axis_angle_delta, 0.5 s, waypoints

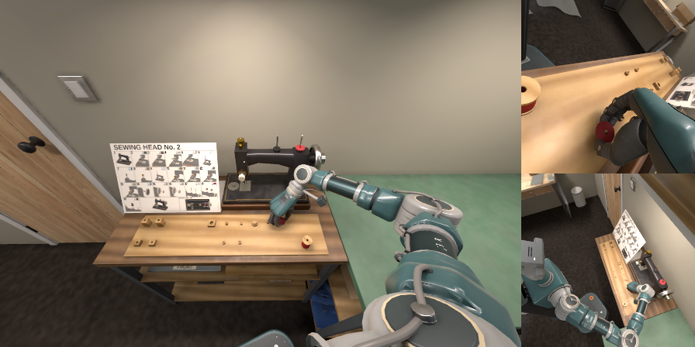R 453 -243 26, 1 -1 -100, -18 98 -1, 28, tips 16 24 124, 24 65 126, 7 68 126, -10 40 62, -21 40 56. Base. Head -21 44. Camera 130 -34 653, 68 -25 -69, -35 -94 0

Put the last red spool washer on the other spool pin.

position: 0.2 0.1 2.6; rotation: 0.03 -0.21 -0.98 0.5; gripper: 1.3; thumb: 0.0 0.6 -0.2; index: -0.1 -0.5 -0.1; middle: 0.0 -0.4 -0.2; ring: 0.0 0.1 -0.4; little: 0.0 0.1 -0.3
base: 0.0 0.0 0.0
